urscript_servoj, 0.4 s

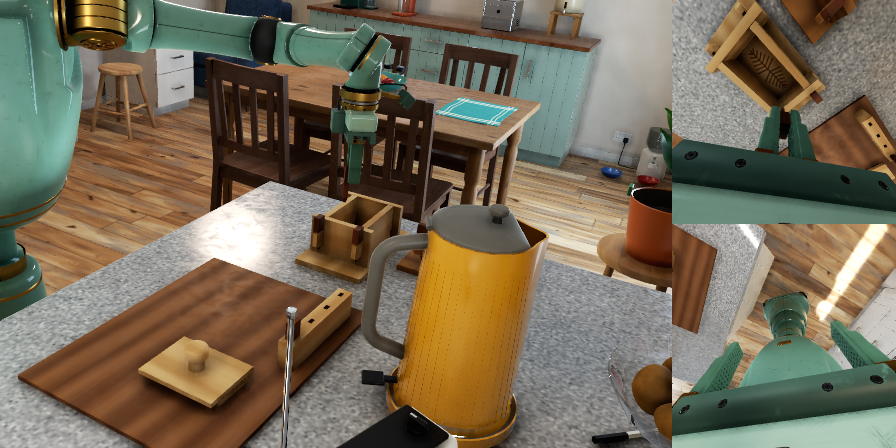R joints 136 19 -91 94 -92 124 -145, 345 -44 447, -1 0 -100, 0 -100 0, 110. L joints 121 109 -109 89 122 -120 105, 245 668 167, 1 1 -100, 99 -11 1, 11. Torso joints 424. Base. Camera 1275 375 568, -88 23 -42, 22 97 8
servoj([2.3702, 0.3300, -1.5815, 1.6394, -1.5998, 2.1596, -2.5256]) # right
rq_move(0) # right
servoj([2.1108, 1.8948, -1.8941, 1.5499, 2.1262, -2.0864, 1.8351]) # left
rq_move(229) # left
set_torso([0.424])
set_base([0.000, 0.000, 0.0000])

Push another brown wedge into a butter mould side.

servoj([2.3691, 0.3302, -1.5817, 1.6411, -1.6006, 2.1581, -2.5242]) # right
servoj([2.0118, 2.0725, -1.7348, 1.4990, 2.1137, -2.1399, 2.3474]) # left
rq_move(255) # left
set_base([0.000, 0.000, -0.0002])
